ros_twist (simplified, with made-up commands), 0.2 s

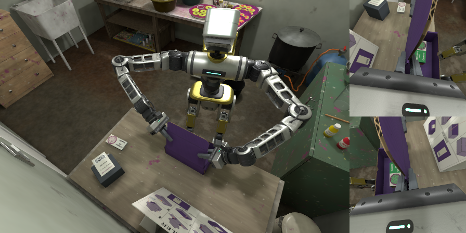R 450 -143 197, 31 73 -61, 95 -27 15, 7. L 498 17 197, -14 -78 -61, -94 29 -15, 13. Base. Camera 866 27 969, -57 -19 -80, -26 96 -5

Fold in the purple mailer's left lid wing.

right_twist: {linear: {x: 0.000, y: 0.000, z: 0.000}, angular: {x: 0.00, y: 0.00, z: 0.00}}
right_gripper: {position: 0.000}
left_twist: {linear: {x: 0.011, y: -0.002, z: 0.001}, angular: {x: 0.00, y: -0.01, z: 0.00}}
left_gripper: {position: 0.006}
cmd_vel: {linear: {x: 0.000, y: 0.000}, angular: {z: 0.00}}
